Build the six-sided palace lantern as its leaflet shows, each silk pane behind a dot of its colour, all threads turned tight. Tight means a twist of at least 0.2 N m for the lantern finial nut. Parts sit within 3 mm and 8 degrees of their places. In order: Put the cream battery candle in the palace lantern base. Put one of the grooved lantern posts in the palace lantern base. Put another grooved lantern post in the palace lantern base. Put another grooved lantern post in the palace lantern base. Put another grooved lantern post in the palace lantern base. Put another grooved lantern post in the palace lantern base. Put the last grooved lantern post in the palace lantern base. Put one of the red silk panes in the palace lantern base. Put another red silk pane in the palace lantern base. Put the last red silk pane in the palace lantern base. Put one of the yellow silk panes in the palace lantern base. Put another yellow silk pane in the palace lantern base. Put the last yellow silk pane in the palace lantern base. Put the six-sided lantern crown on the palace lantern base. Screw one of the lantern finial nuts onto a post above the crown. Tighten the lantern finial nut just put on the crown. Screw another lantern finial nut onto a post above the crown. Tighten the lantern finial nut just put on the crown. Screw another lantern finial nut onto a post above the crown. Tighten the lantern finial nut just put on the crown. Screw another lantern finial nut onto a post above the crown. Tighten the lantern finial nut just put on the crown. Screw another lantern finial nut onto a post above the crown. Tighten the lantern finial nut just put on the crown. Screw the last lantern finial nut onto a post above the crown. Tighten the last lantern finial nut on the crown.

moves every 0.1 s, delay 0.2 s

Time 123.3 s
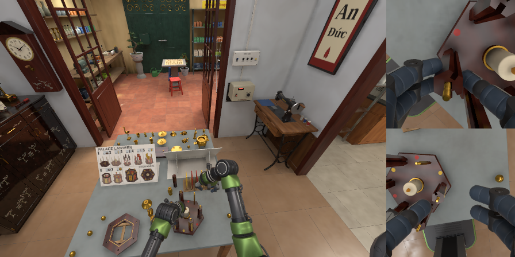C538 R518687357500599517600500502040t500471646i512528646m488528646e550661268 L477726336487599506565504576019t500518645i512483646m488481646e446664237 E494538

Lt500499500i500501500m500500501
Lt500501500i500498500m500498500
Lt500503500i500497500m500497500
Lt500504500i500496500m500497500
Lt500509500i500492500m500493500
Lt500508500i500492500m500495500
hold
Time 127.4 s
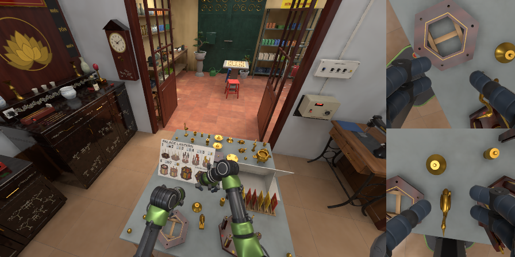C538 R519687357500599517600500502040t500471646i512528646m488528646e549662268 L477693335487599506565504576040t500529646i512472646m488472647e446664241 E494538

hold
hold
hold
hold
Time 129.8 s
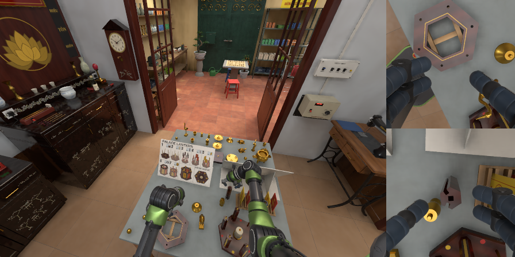C539 R561720383501598517600500493046t500468646i512531646m488531646e562654287 L477693335487599506565504576040t500529646i512472646m488472647e447664240 E494538

hold
hold
R499499499
R498499499
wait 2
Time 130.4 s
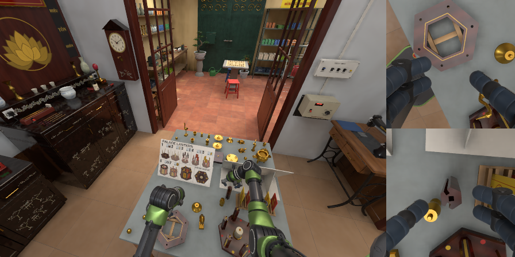C539 R560720383501598517600500493046t500468646i512531646m488531646e561654287 L477693335487599506565504576040t500529646i512472646m488472647e447664240 E494538

hold
R500507498t500504500i500496500m500496500
R501514498t500505500m500495500
R501520498t500505500i500495500
R500521499t500504499
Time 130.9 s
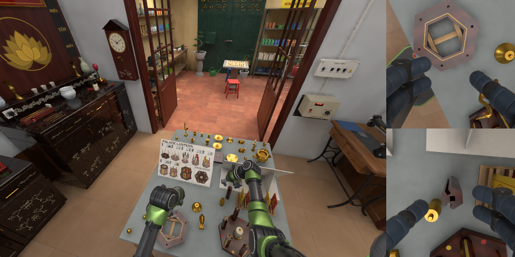C538 R560722383501598517600500493042t500470646i512529646m488529646e562654288 L477693335487599506565504576040t500529646i512472646m488472647e447664240 E494538

R500520499t500501500
R499517499
R499511499
hold
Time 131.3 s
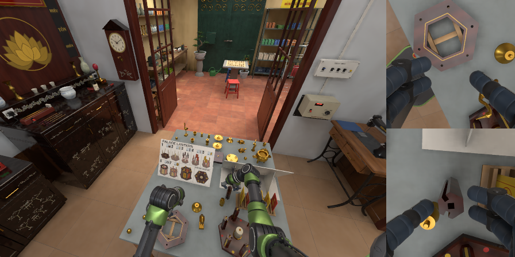C539 R560729383501599517600500493035t500474645i512525646m488526646e562653289 L477693335487599506565504576040t500529646i512472646m488472647e447664240 E494538

hold
hold
Rt500504500i500497500m500496500
Rt500505500i500496500
R500499499t500505500i500496500m500496500
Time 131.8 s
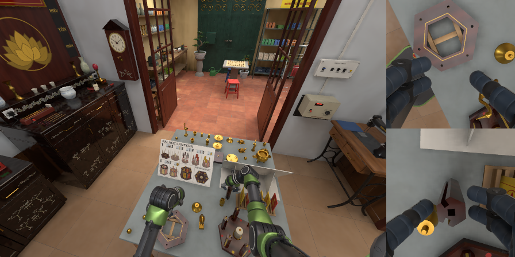C539 R560731383501598517600500493035t500473645i512525646m488526646e562653290 L477693335487599506565504576040t500529646i512472646m488472647e447664240 E494538

Rt500505500i500496500m500496500
Rt500505500i500496500m500496500
Rt500505500i500496500m500496500
Rt500499500i500496500m500501500
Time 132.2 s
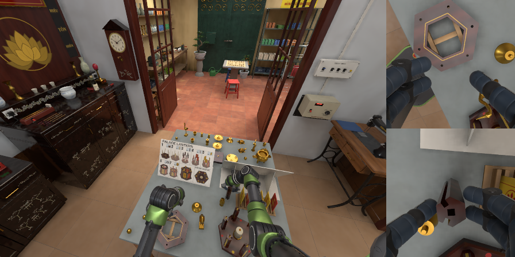C539 R560731383501598517600500493024t500480646i512520646m488521646e562653290 L477693335487599506565504576040t500529646i512472646m488472647e447664240 E494538

Rt500505498i500497499m500497499
Rt500510496i500494498m500493498
Ri500495498
hold
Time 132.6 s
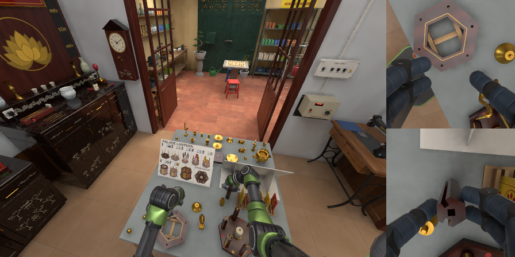C539 R561731383501598517600500493021t500482645i512518646m488520646e562653290 L477693335487599506565504576040t500529646i512472646m488472647e447664240 E494538

Ri500495498m500492497
Rm500492498
hold
hold
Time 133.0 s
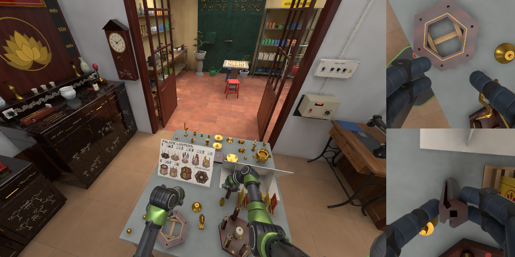C539 R560731383501598517600500493019t500482645i512517646m488520646e562653290 L477693335487599506565504576040t500529646i512472646m488472647e447664240 E494538

R499489499
R499478499
R500463499
R500453499
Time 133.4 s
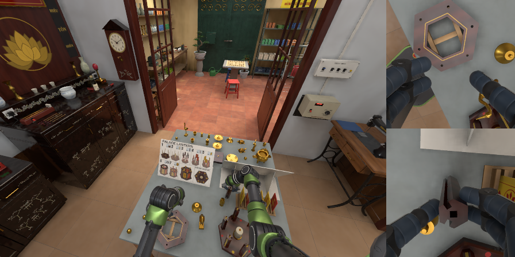C539 R560729383501598517600500493019t500482645i512517646m488520647e562653289 L477693335487599506565504576040t500529646i512472646m488472647e447664240 E494538

R500444499
R500438499t500509497i500494498m500490497
R500434499t500510497
R500431499t500511496i500493498m500488496
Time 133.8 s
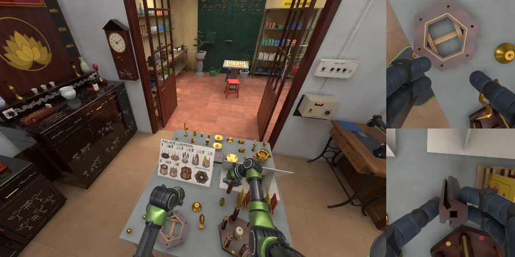C539 R561713383501598518600500493019t500483645i512517646m488520647e561654287 L477693335487599506565504576040t500529646i512472646m488472647e447664240 E494538

R500432499
R499436499
R499448499
R499461499
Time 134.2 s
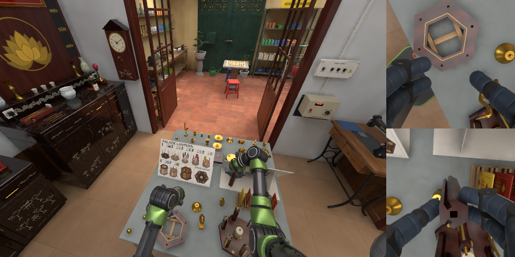C539 R561690383502598518600500493019t500483645i512517646m488520647e562654288 L477693335487599506565504576040t500529646i512472646m488472647e447664240 E494538

R500478498
hold
hold
Rt500507498i500496499m500491497
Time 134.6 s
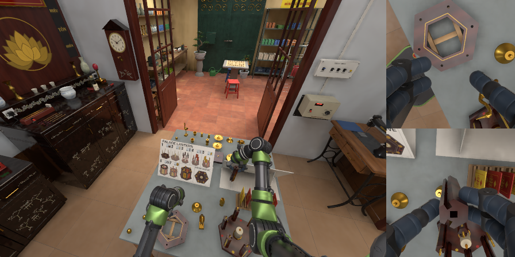C539 R561678382501598517600500493019t500483645i512517646m488520646e562652291 L477693335487599506565504576040t500529646i512472646m488472647e447664240 E494538

R499499499
B500500499
B500496494
B500489483
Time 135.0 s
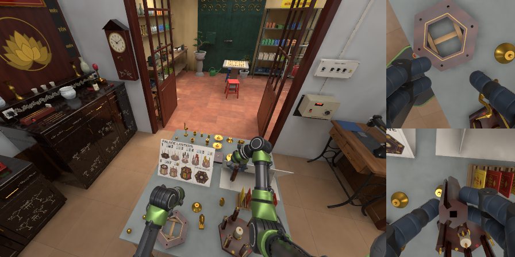C539 R561678382501598517600500493019t500482645i512517646m488520646e562651291 L477693335487599506565504576040t500529646i512472646m488472647e447664240 E494538

B500480470
R505500499500500501500 B500472458
B499464447
B499458438
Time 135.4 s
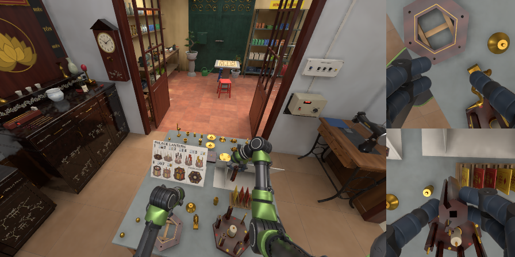C538 R562677383502598517600499493019t500482645i512517646m488520646e565651292 L478693335487599506565503576040t500529646i512472646m488472647e449664240 E494538

B498454431
B498451426
B497449422
B497449421
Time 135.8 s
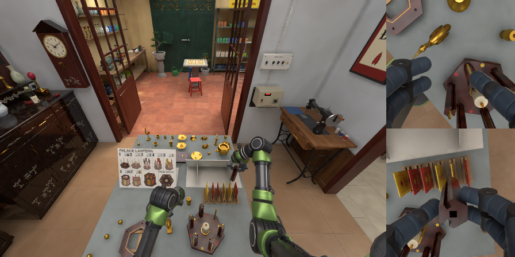C539 R561678382501599517600500493019t500482645i512517646m488520646e558651292 L477693335487599506565504576040t500529646i512472646m488472647e443664237 E494538

B497449422
B498451426
B498455432
B499460439
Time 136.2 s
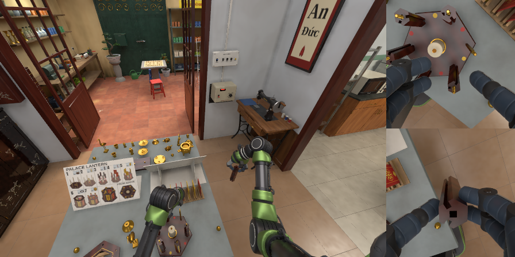C539 R561678382501599517600500493019t500482645i512517646m488520646e558651292 L477693335487599506565504576040t500529646i512472646m488472647e443664237 E494538

R496498498 B499466448
B500473459
B500481471
B500490484
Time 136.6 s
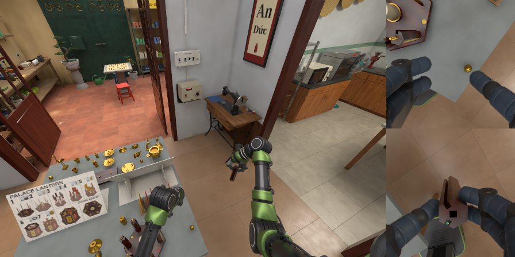C539 R560678382501599517600501493019t500482645i512517646m488520646e560652291 L476693335486599506565504576040t500529646i512472646m488472647e445664239 E494538

hold
hold
hold
hold
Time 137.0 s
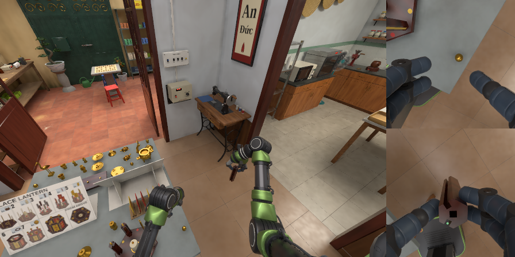C539 R560678382501598517600500493019t500482645i512517646m488520646e561651291 L476693335487599506565504576040t500529646i512472646m488472647e445664240 E494538

hold
hold
hold
hold
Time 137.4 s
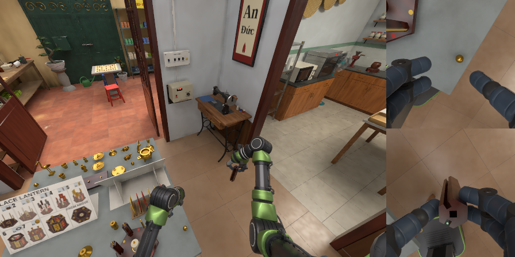C539 R561678383501598517600500493019t500482645i512517646m488520646e563651292 L477693335487599506565504576040t500529646i512472646m488472647e447664240 E494538

hold
L487503505500502500500t500496500i500503500m500504500
L475507511500504500500t500488500i500511500m500512500
L458511520499507500500t500489500i500512500m500511500
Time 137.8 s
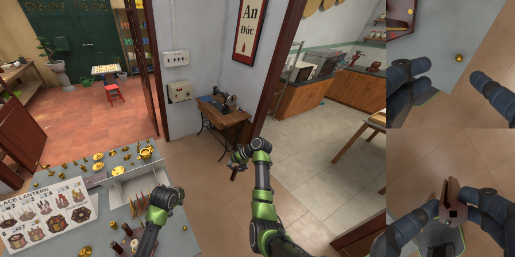C538 R561678383501598517600500493019t500482645i512517646m488520646e563651292 L476694336487599506566504575038t500528646i512472646m488473647e447664240 E494538

L445515526499509499500t500497499i500502500m500503499
L436517531500510499500t500493498i500505499m500506498
L432519532501511499500t500498500i500501500m500502500
L431519532501511499500t500494499i500505499m500505499
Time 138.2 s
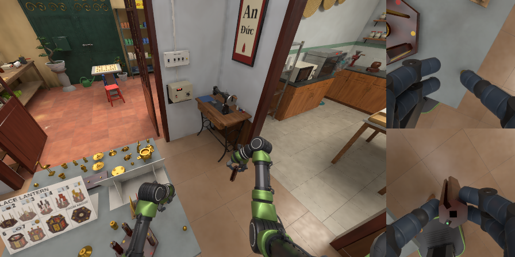C538 R561678383501598517600500493019t500482645i512517646m488520646e562651292 L462698343488599506572505570021t500519645i512480646m488482646e446664243 E494538

L431519532501511499500t500492497i500507498m500507498
L431518532501511499500t500502501i500501501m500499501
L432518531502512499500i500499501
L434519530502512499500
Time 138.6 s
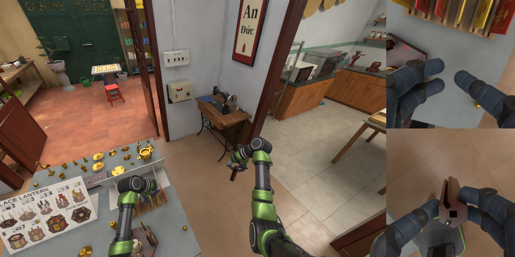C539 R561678382501598517600500493019t500482645i512517646m488520646e563651291 L438705355491599508580503560007t500511643i512486645m488488645e442662253 E494538

L440520526503511499500
L457522518
L475523509502504500500
L491517503
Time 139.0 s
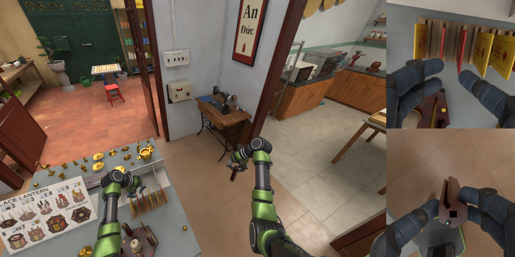C539 R561678382501598517600500493019t500482645i512517646m488520646e563651291 L416712365494599511588500548016t500517646i512484646m488484647e433657266 E494538

hold
L500501499
hold
hold
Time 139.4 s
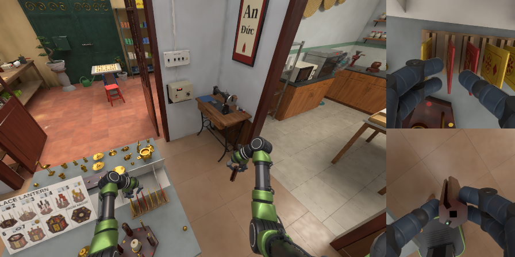C539 R561678382501598517600500493019t500482645i512517646m488520646e563652291 L412717367494599512589500546016t500517646i512484646m488484647e430655270 E494538

L501508499500500501500
L503515499
L503521498
L502522498
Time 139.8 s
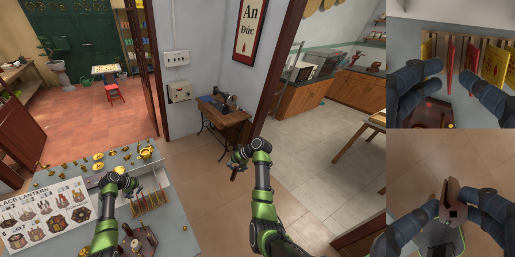C539 R561678382501598517600500493019t500482645i512517646m488520646e563651291 L413720367493599512589500546016t500517646i512484646m488484647e430655270 E494538

L501521498
L501518499
L500511499500500500500
hold
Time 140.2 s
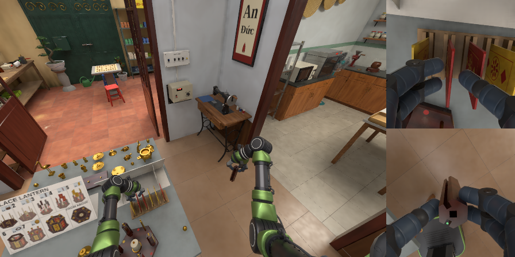C539 R561678382501598517600500493019t500482645i512517646m488520646e563651291 L413727366493599512589501546016t500517646i512484646m488484647e430655271 E494538

hold
hold
hold
Lt500495500i500504500m500505500
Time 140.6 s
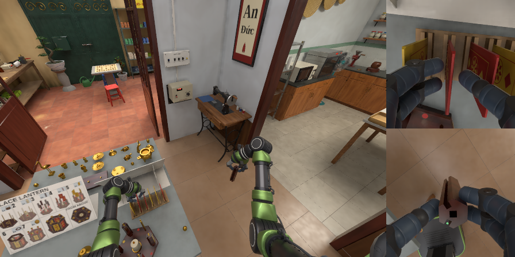C539 R561678382501598517600500493019t500482645i512517646m488520646e563651291 L413729366493599512589501546016t500517646i512484646m488484647e430654272 E494538

Lm500506500
Lt500494500i500505500m500506500
Lt500494500i500505500m500506500
Lt500494500i500505500m500506500
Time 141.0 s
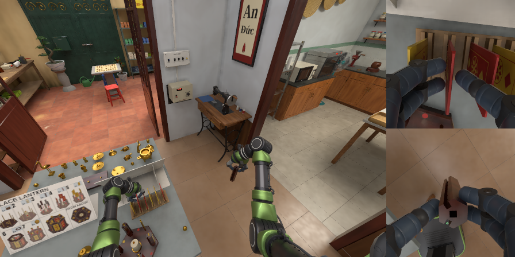C539 R561678382501598517600500493019t500482645i512517646m488520646e563651291 L413729367493599512589501546007t500512646i512488646m488489647e430654272 E494538

Lt500495500i500505500m500506500
Lt500498499i500501500m500503499
Lt500492496i500504498m500507496
Lt500486493i500509496m500511494
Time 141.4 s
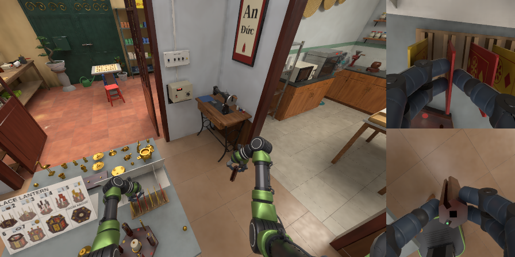C539 R561678382501598517600500493019t500482645i512517646m488520646e563651291 L413729367493599512589501546001t500509647i512491647m488492648e430654272 E494538

Lt500483491i500512494m500514493
hold
hold
L500488499m500514494
L500476499
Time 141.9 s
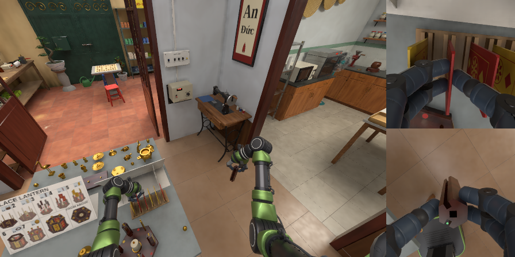C539 R561678382501598517600500493019t500482645i512517646m488520646e563651291 L413729366493599512589501546000t500508645i512492646m488492647e430654272 E494538

L500460499
L501449499
L501439499
L500433498
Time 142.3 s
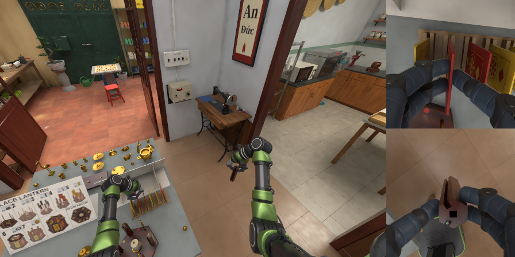C539 R561678382501599517600500493019t500482645i512517646m488520646e563651291 L413722367493599512589501546000t500508645i512492646m488492647e430655270 E494538

L500429499
L499427499
L500427499
L500431499
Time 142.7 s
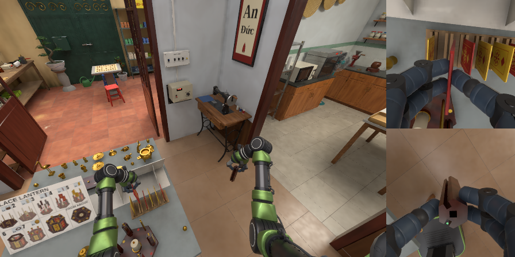C539 R561678382501599517600500493019t500482645i512517646m488520646e563651291 L413697367493599513589501546000t500507645i512492646m488492647e430655271 E494538

L500443499
L500458499
L500475499
hold
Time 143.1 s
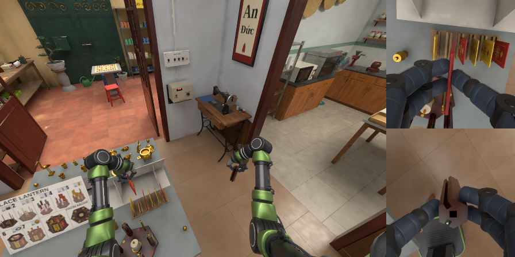C539 R561678382501599517600500493019t500482645i512517646m488520646e563651291 L413676367493599513589501546000t500507645i512492646m488492647e429652275 E494538

hold
hold
hold
B500499501
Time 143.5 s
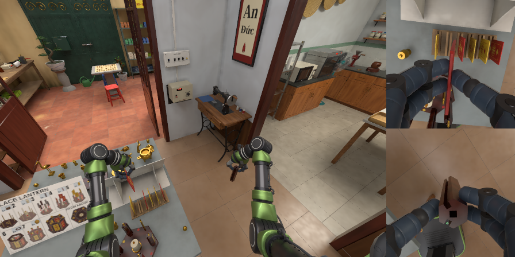C539 R561678382501598517600500493019t500482645i512517646m488520646e563651291 L413670367493599512589501546000t500507645i512492646m488492647e428651278 E494538

Rt500506498m500490496 B500496505
B500492512
B499488519
B499484525
B499481531
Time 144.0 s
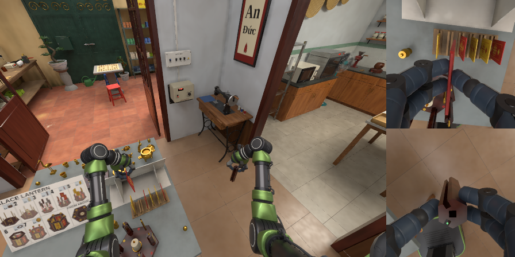C539 R561677382501598517600500493019t500482645i512517646m488519646e564652292 L413670367493599512589501546000t500507645i512492646m488492647e429651277 E494538

B500477538
Lt500486493i500513494m500515493 B499473544
B499469549
B500466554
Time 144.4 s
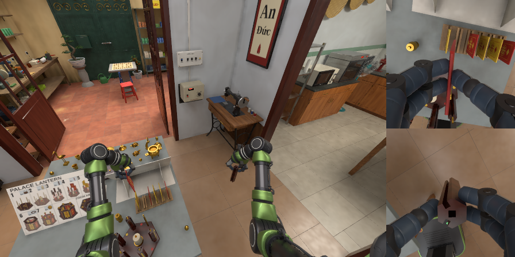C539 R561677382501598517600500493019t500482645i512516646m488519646e563651293 L413670367493599512589501546000t500507645i512492646m488492647e429651277 E494538

B500463559
B500460564
B500457568
B500455572
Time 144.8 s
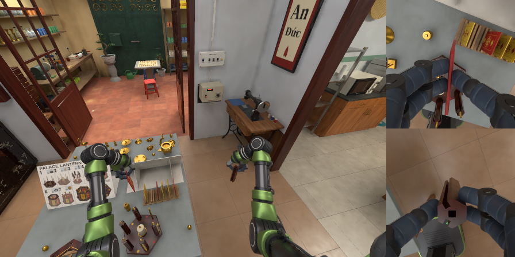C539 R561678382501598517600500493019t500482645i512516646m488519646e563651293 L413670367493599512589501546000t500507645i512492646m488492647e429651276 E494538

B500453576
B500451579
B501449581
B501448583
